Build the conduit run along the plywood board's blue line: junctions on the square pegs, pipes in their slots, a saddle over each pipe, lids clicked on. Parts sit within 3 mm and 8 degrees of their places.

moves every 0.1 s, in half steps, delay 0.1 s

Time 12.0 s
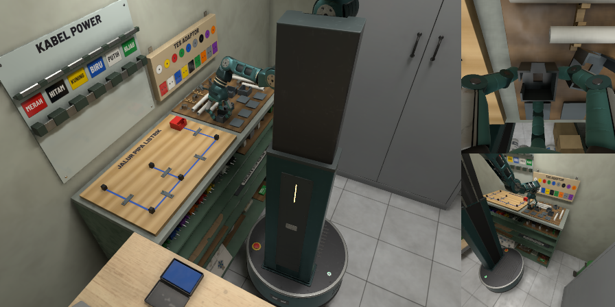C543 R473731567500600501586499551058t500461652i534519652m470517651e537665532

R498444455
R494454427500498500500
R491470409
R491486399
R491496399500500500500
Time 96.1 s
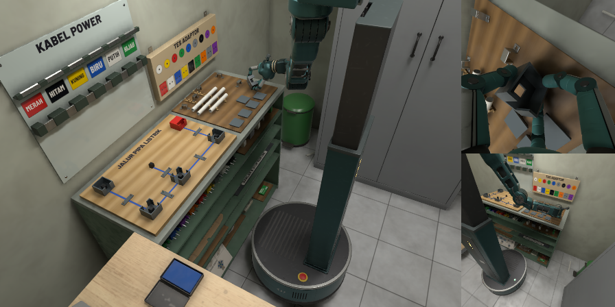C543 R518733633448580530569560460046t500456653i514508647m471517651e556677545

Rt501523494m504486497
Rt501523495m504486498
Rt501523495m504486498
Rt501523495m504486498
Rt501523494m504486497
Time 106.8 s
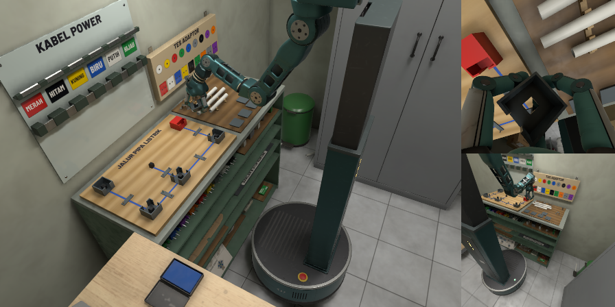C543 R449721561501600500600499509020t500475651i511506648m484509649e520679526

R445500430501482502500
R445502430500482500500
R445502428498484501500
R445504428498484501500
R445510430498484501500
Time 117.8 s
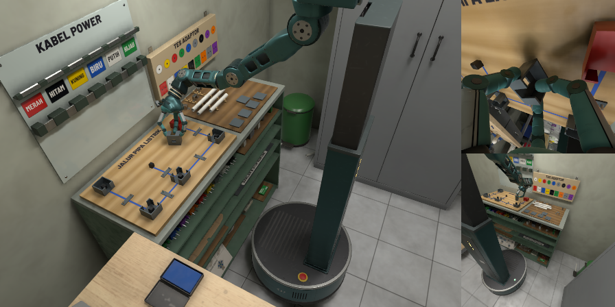C543 R424727530498590456589522541038t500462652i504502644m466519652e496660532

R494458477516488519500
R489464460528480532500
R487472446538474541500
R484480442546468547500
R483488440550466546500
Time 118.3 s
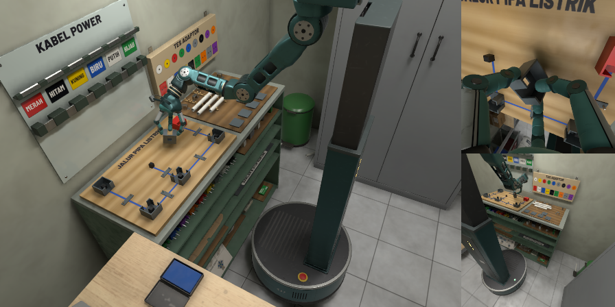C543 R421718521480595476573531560038t500462652i504502644m466519652e505671522

R481492441552468544500
R481496441554468539500
R481500441558468536500
R481502439560470535500
R481504439561474533500
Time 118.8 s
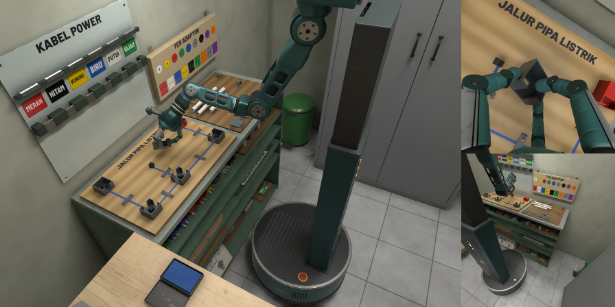C543 R415717506447584512541513591038t500462652i504502644m466519652e516681508

R481504439564476528500
R481506439567478525500
R482510443562482522500
R483512447555486518500
R485516454537492513500
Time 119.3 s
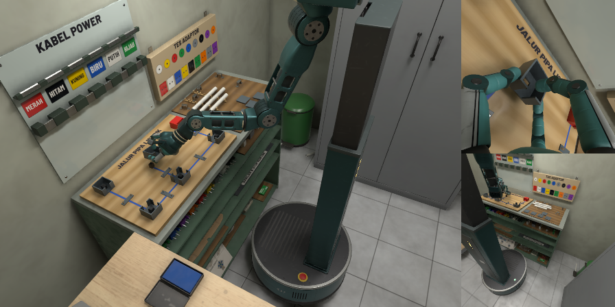C543 R409718491425553540524466591038t500462652i504502644m466519652e522683497

R488518466521496507500
R495514483509498502500
R498504494
hold
hold
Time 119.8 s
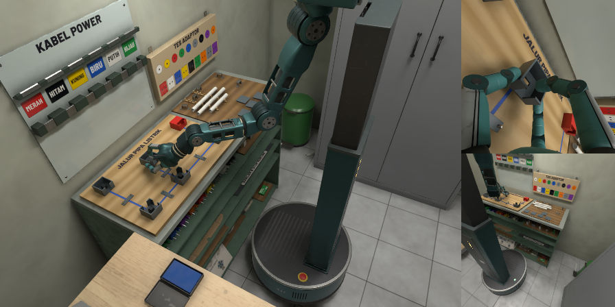C543 R407720485421543544523454586038t500462652i504502644m466519652e520682492

hold
hold
R501504502
R499508502
R499510502
R501510502
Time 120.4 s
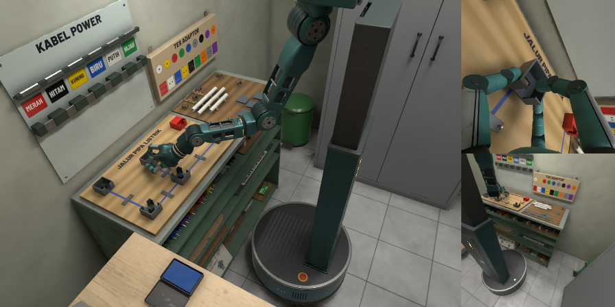C543 R407721486421543544523454586038t500462652i504502644m466519652e520682493

R502512499
R502512499
R500512500
R500512500
R500510500
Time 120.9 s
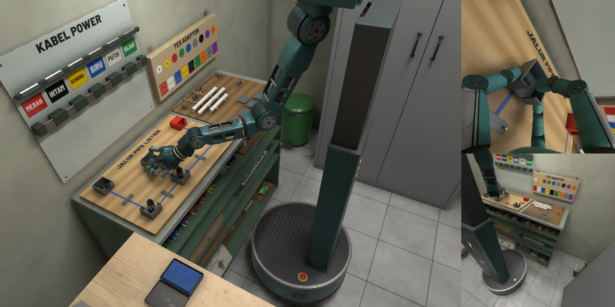C543 R407724486421543544523454586038t500462652i504502644m466519652e520682492

R500512500
R500512500
R500512500
R500510500
R500506500
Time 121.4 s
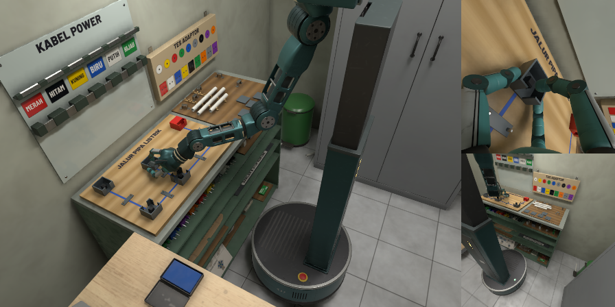C543 R407728486421543544523454586038t500462652i504502644m466519652e519682492

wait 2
R500502500t500510497m513493497
R500504500t500502500m502499500
Rt500499500i501500500m499500500
Rt500499500i502501500m499501500
Rt500498500m499501500
Rt500498500i503502501m498501500
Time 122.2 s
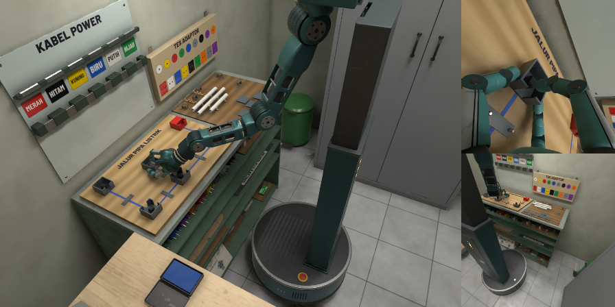C543 R407728486421543544523454586041t500460653i504503644m464521653e519681492

Rt500493500i513507504m494503500
Rt500490500i524514507m491505500
Rt500494500i528516507m494503500
Rt500499500i521512504m499501500
Rt500503500i513507502m502499500
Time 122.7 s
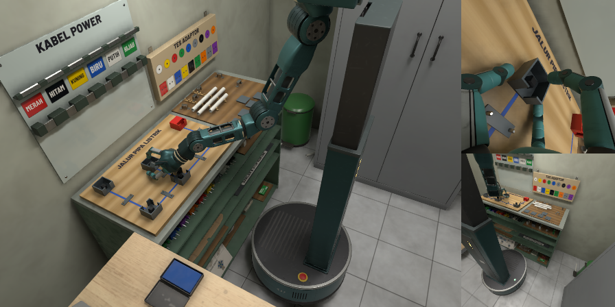C543 R407728486421543544523454586065t500451653i522512650m458524653e519681492

Rt500503500m504498500
Ri503502500
hold
R500498500
hold
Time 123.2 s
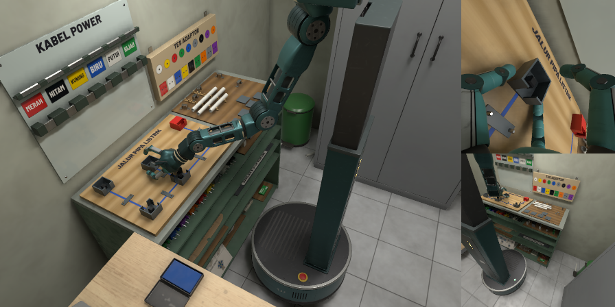C543 R407728486421543544523454586075t500454653i539523652m460523653e519681492

hold
R500498500
R500496500
R501492502
R502488501
R502480499
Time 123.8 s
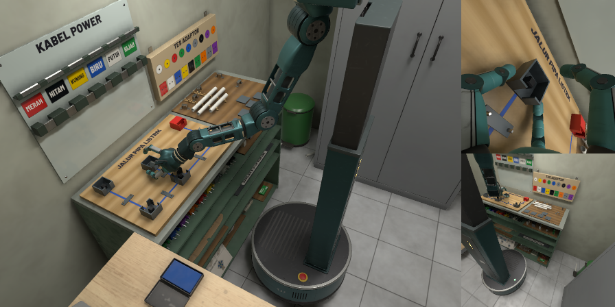C543 R407727486421543544523454586075t500454653i539523652m460523653e519682492

R500472500
R500466500
R500470500
R500482500
hold
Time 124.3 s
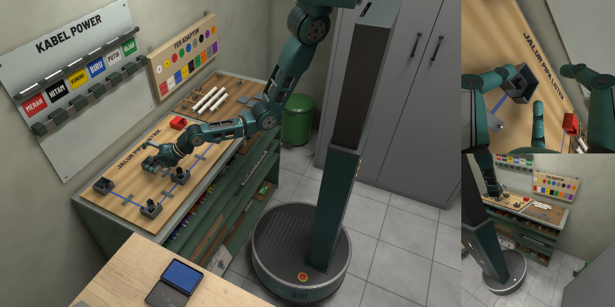C543 R407720486421544544523454586075t500454653i539523652m460523653e520682493

hold
R505486509500502500500t500502500i499499500m502499500
R513472523496504501500t500508500i494496500m506496500
R529468550490510501500t500512500i490494500m511494500
R544474577483516499500t500512500i490494500m511494500
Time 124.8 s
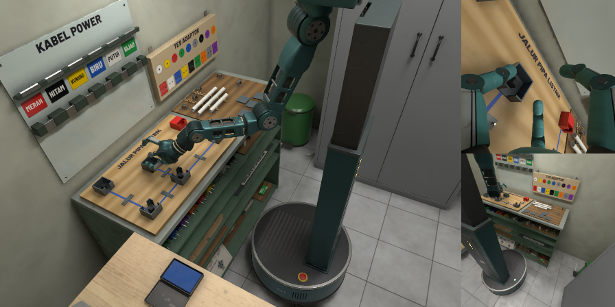C543 R408717488422544545524455586070t500457653i538522652m462522653e522683494

R556480597472528497500t500512500i490494500m511494500
R561488608466538497500t500503499i497498499m503498499
R562494611466544497500t500508498i491495497m510495497
R562498611466546497500t500503500i497498500m503498500
R564498609468550498500t500503499i496498499m504498499
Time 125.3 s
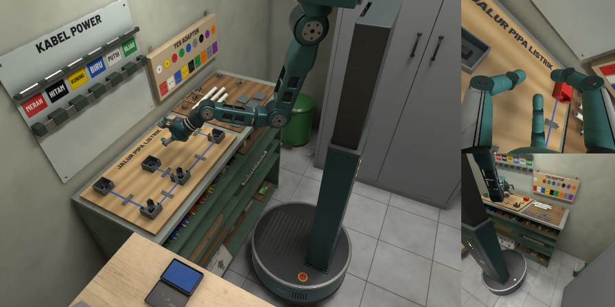C543 R423713513436558551547476585041t500471652i525514651m476514652e533687501

R564498611473552501500t500508497i490494496m510494496
R562498611478552502500t500500501i500500501m501500500
R562498611482552501500t500503499i496498499m505497498
R562498609484554502500t500496502i505503503m494504503
R562500609487554504500t500497501
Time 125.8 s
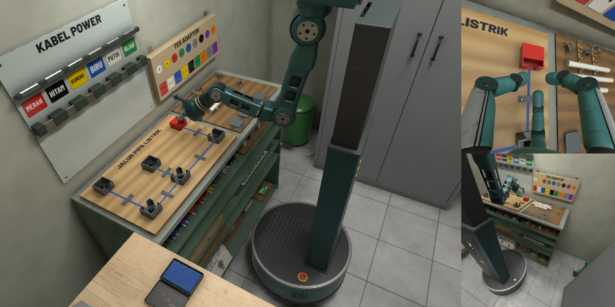C543 R441712543461571558581496559027t500477651i519511651m482510650e539688505

R562500611491556505500
R562500611495556504500
R562504611499554502500
R562508609501550504500
R555516601503540503500
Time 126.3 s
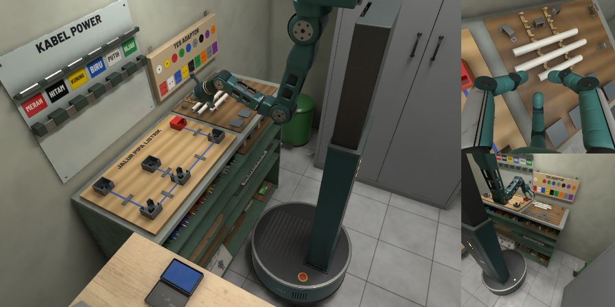C543 R458713573490576564599503512035t500474652i522513652m478513652e538687509

R549526586505526503500
R533534557504514501500
R519536530502508501500
R506522513
hold
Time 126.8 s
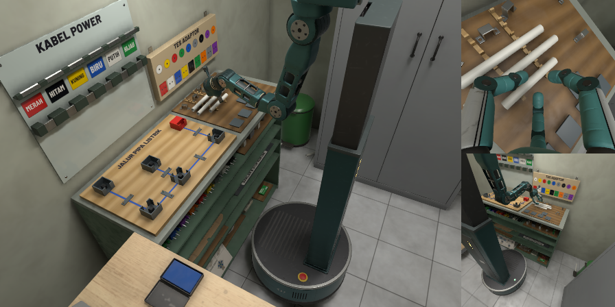C543 R470720592503575566599505490035t500474652i522513652m477513652e538687513

hold
hold
hold
hold
R500514500
R498530501499498498500
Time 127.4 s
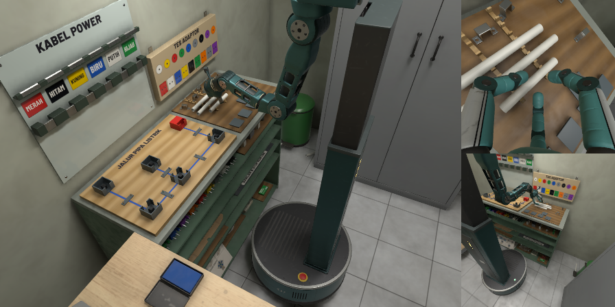C543 R470721593503575567599506489035t500474652i522513652m477513652e538687513

R501542502
R501546502
R500542500
R499530498
R499516498
